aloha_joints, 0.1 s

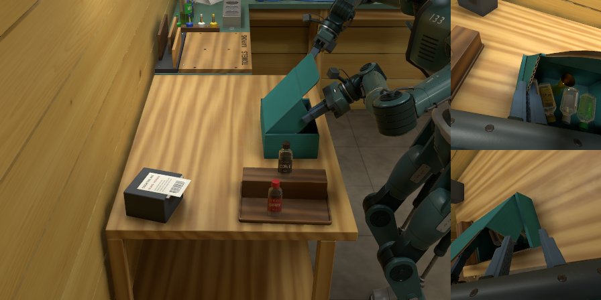R joints 74 68 -78 136 -121 59 87, 428 -167 171, 54 36 -76, -8 -88 -47, 40. L joints 79 38 -101 133 -162 91 100, 450 109 131, 80 0 -60, 1 -100 1, 2. Torso joints 427. Base. Camera 651 1516 874, 2 -86 -52, -100 -2 -1
[1.371, 0.671, -1.764, 2.325, -2.826, 1.592, 1.749, 0.02, 1.293, 1.191, -1.361, 2.373, -2.109, 1.032, 1.511, 0.37, 0.427, 0.000, 0.000, 0.000]

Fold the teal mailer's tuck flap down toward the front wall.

[1.370, 0.675, -1.761, 2.324, -2.820, 1.587, 1.751, 0.03, 1.273, 1.266, -1.331, 2.317, -1.902, 0.890, 1.407, 0.37, 0.427, 0.000, 0.000, 0.000]
